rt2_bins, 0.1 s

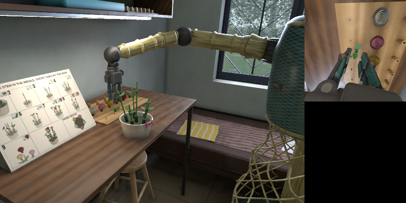R 905 -314 92, -2 0 -100, 62 -79 -2, 31. Camera 839 855 493, -11 -93 -34, -99 11 2

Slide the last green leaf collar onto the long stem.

0 129 128 125 128 128 129 185
